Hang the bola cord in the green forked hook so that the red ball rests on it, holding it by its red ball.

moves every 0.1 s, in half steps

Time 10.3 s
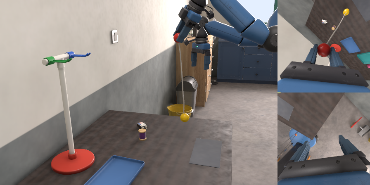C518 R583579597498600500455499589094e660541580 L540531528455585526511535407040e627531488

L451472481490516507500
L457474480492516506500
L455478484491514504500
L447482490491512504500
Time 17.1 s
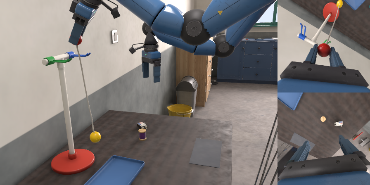C518 R513579541498600500456499590094e590541524 L447524468453584525491523403040e541515432

hold
hold
hold
hold
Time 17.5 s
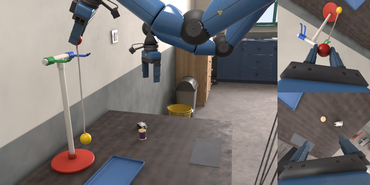C518 R513579541498600500456499590094e590541524 L447524468453584525491523403040e541515432

hold
hold
hold
hold
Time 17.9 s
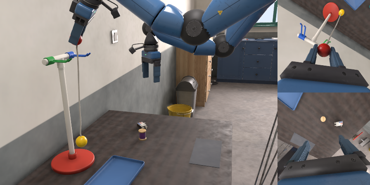C518 R513579541498600500456499590094e590541524 L447524468453584525491523403040e541515432

hold
hold
hold
hold
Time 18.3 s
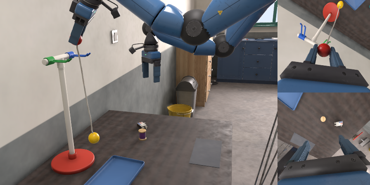C518 R513579541498600500456499590094e590541524 L447524468453584525491523403040e541515432

hold
hold
hold
hold
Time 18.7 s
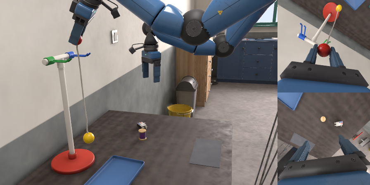C518 R513579541498600500456499590094e590541524 L447524468453584525491523403040e541515432

hold
hold
hold
hold
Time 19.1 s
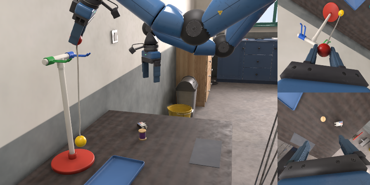C518 R513579541498600500456499590094e590541524 L447524468453584525491523403040e541515432

hold
hold
hold
hold
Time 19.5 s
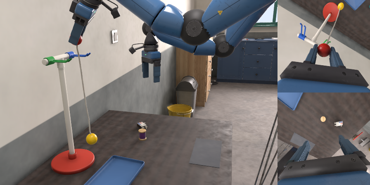C518 R513579541498600500456499590094e590541524 L447524468453584525491523403040e541515432

hold
hold
hold
hold
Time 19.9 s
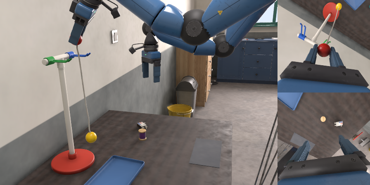C518 R513579541498600500456499590094e590541524 L447524468453584525491523403040e541515432

hold
hold
hold
hold
